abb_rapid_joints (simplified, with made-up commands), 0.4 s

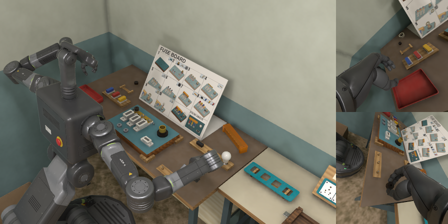R joints 105 106 -98 99 123 -80 -75, 297 -499 92, 1 0 -100, 42 91 0, 18, tips 15 31 124, 23 64 125, 6 63 125, -10 41 57, -22 41 52. L joints 143 103 -114 131 78 -80 29, 361 405 174, 1 0 -100, -100 0 -1, 32, tips 15 -23 124, 24 -70 125, 7 -70 125, -10 -40 66, -21 -39 59. Torso joints 223. Base. Camera -507 -1193 1272, 53 58 -62, 74 -67 1
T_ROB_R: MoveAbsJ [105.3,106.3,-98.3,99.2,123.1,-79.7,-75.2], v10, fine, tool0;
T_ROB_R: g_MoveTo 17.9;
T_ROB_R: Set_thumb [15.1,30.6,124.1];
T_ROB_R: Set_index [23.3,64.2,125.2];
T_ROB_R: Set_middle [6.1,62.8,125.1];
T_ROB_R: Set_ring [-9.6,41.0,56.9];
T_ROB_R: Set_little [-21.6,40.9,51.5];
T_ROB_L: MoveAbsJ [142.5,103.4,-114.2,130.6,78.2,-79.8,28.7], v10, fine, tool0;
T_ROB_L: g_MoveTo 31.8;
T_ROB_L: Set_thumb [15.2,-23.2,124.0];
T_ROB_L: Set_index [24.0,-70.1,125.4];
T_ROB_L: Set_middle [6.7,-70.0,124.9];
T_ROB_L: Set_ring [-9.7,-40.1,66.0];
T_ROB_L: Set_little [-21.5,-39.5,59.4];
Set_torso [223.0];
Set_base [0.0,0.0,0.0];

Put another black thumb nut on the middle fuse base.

T_ROB_R: MoveAbsJ [104.4,96.4,-95.2,105.9,126.0,-83.8,-76.8], v300, fine, tool0;
T_ROB_R: g_MoveTo 3.1;
T_ROB_R: Set_thumb [16.0,44.4,120.1];
T_ROB_R: Set_index [22.3,57.1,123.0];
T_ROB_R: Set_middle [6.1,56.8,122.1];
T_ROB_R: Set_ring [-10.6,42.2,55.7];
T_ROB_R: Set_little [-21.5,41.8,51.0];
T_ROB_L: g_MoveTo 32.2;
T_ROB_L: Set_thumb [15.1,-23.3,124.0];
T_ROB_L: Set_index [24.0,-69.9,125.3];
T_ROB_L: Set_ring [-9.8,-40.1,66.1];
T_ROB_L: Set_little [-21.2,-39.3,58.8];
Set_base [-0.1,-0.1,0.0];
